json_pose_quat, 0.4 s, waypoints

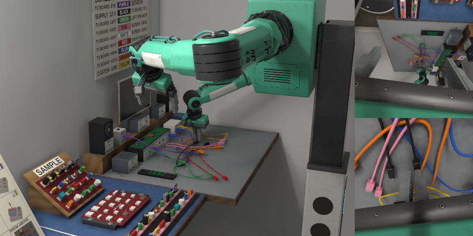R 493 -435 34, -3 -34 -94, 100 -7 -1, 5. L 376 306 389, 3 -51 -86, 99 -10 10, 110. Base. Camera -227 1705 803, 34 -89 -29, -93 -36 1
{"right": {"position": [0.493, -0.435, 0.034], "rotation": [0.117, 0.719, 0.673, -0.129], "gripper": 0.005}, "left": {"position": [0.376, 0.306, 0.389], "rotation": [0.209, 0.724, 0.638, -0.160], "gripper": 0.110}, "base": [0.000, 0.000, 0.000]}

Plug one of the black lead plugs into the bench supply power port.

{"right": {"position": [0.494, -0.434, 0.027], "gripper": 0.008}, "left": {"position": [0.377, 0.306, 0.389]}}
